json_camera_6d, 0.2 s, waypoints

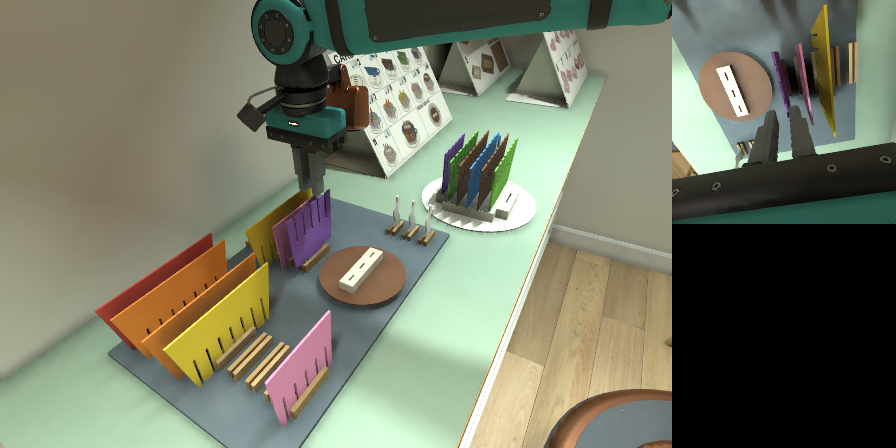R -38 -61 623, 6 82 58, -83 -28 48, 14. Camera 462, -5 -82 -57
{"arm": {"position": [-0.038, -0.061, 0.623], "rotation": [-0.554, 0.505, -0.662, -0.831, -0.282, 0.480], "gripper": 0.014}}

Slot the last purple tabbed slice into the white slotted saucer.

{"arm": {"position": [-0.044, -0.057, 0.620], "rotation": [-0.554, 0.505, -0.662, -0.831, -0.281, 0.481], "gripper": 0.014}}
